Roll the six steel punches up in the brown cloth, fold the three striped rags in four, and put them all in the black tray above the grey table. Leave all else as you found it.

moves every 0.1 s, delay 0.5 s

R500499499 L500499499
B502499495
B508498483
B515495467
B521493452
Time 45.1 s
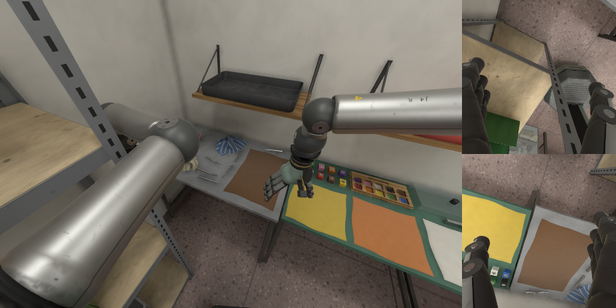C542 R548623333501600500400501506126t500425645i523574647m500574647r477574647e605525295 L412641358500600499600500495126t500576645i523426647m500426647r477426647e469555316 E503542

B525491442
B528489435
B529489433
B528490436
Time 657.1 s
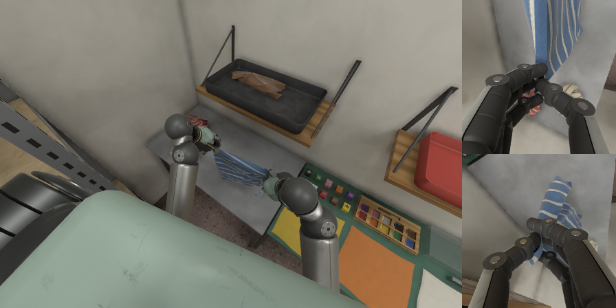C555 R534636316499583556419533451000t500494645i523494643m500509649r477495644e549639214 L479637356530586541441551437000t500506645i523501644m500488648r477500645e457638259 E523554

hold
hold
hold
hold
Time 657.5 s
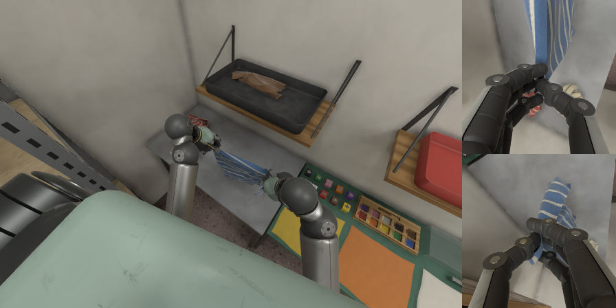C555 R534636316499583556419533451000t500494645i523494643m500509649r477495644e549639213 L479637356530586541441551437000t500506645i523501644m500488648r477500645e457638259 E523554

hold
hold
hold
hold
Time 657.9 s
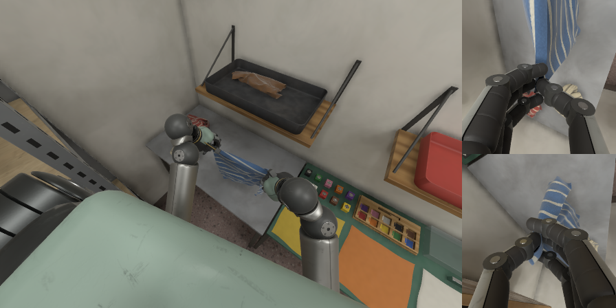C555 R534636316499583556419533451000t500494645i523494643m500509649r477495644e549639213 L479637356530586541441551437000t500506645i523501644m500488648r477500645e457638259 E523554

hold
hold
hold
hold
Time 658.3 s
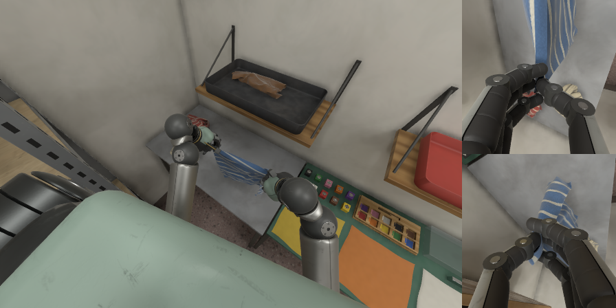C555 R534636316499583556419533451000t500494645i523494643m500509649r477495644e549639213 L479637356530586541441551437000t500506645i523501644m500488648r477500645e457638259 E523554

hold
R501499499504505505500
R501499498507509511500
R501500497508510514500
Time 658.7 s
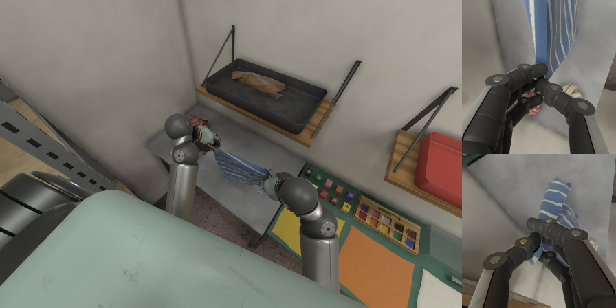C555 R534636316499583556419533451000t500494645i523494643m500509649r477495644e549639213 L479637356530586541441551437000t500506645i523501644m500488648r477500645e457638259 E523554

R501499498508510514500
R501499499508510512500
R500498500508509511500
R501498500506506509500
R500498500504504507500e569474520
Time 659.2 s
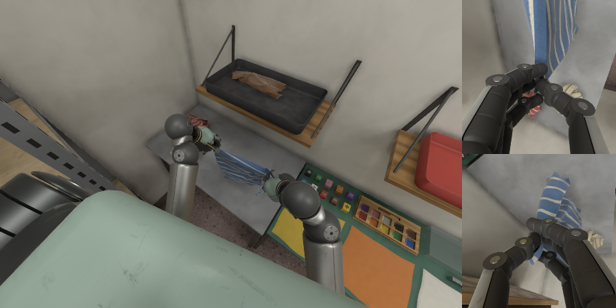C555 R534636316496579562412526460000t500494645i523494643m500509649r477495644e555639208 L479637355530586541441551437000t500506645i523501644m500488648r477500645e458638259 E523554

R496498499504503506500
R497499499503503505500e565458533
R497500499503503505500e553456534
R498500499503503504500e545452536
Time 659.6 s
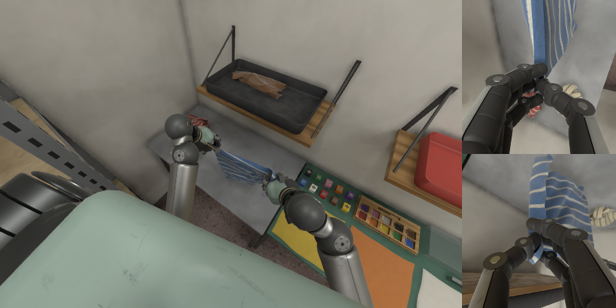C555 R534636316491570571404513475000t500494645i523494643m500509649r477496645e584634209 L479637356530586541441551437000t500505645i523501644m500488648r477500645e458638259 E523554

R500501498503503504500e534453535
R500501497503503505500e524457537
R499501497503504505500e512465536
R500500497503504505500e502474535
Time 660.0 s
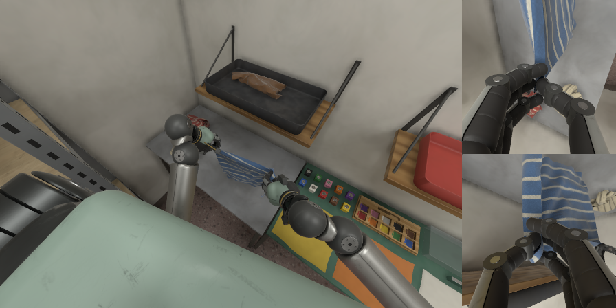C555 R533635316489566574402505481000t500494645i523494643m500509649r477496645e612616224 L479637355530586541441551437000t500505645i523501644m500488648r477500645e457638259 E523554

R500501497503504505500e495487528
R500501498503505505500
R500500498505507508500e483521505
R500500498507509512500e481536486
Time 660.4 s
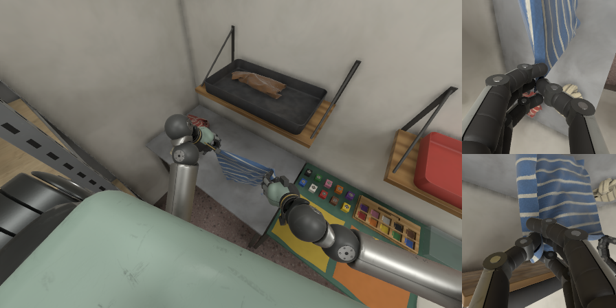C555 R534636316488562578401499486000t500494645i523494643m500510650r477496645e623597241 L479637355530586541441551437000t500505645i523501645m500488648r477500645e457638259 E523554

R501500497507511513500e482540473
R502500497507511513500r500496498e484536468
R502500498505510515500e495519471
R502500499502507517500
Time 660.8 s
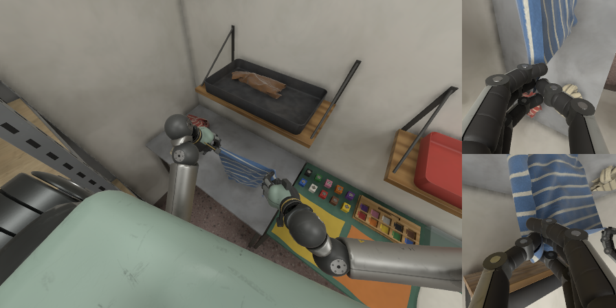C555 R534636316488557581401491492000t500494645i523494643m500510650r477497645e619598249 L479637355530586541441551437000t500505645i523501645m500488648r477500645e457638258 E523554

R501499500500505518500
R501499500499503518500
R500499499498502519500
R500499498498503520500
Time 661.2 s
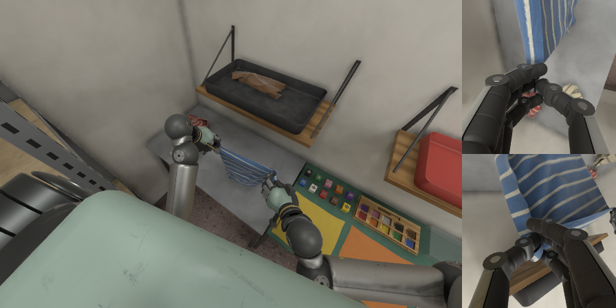C555 R534636315490547588404471505000t500494645i523494643m500510650r477498646e613611237 L479637355530586541441551437000t500505645i523500645m500488649r477500645e457638259 E523554

R501499498498503520500
R501499499498502519500
R500500499497502519500
R500500499497503519500
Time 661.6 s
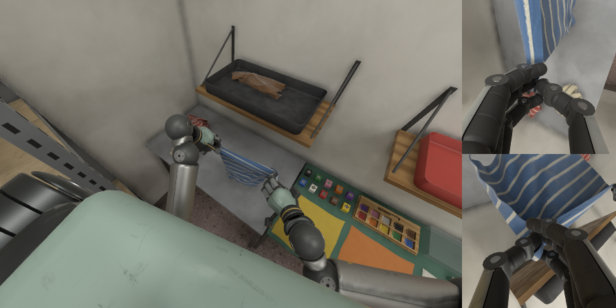C555 R534636315484544588416447511000t500494645i523494643m500510650r477499647e620605233 L479637355530586541441551437000t500505645i523500645m500488649r477500645e457638259 E523554

R500500499498503519500e509489496
R500500499498502519500
R500499499498502518500
R499500499498502518500
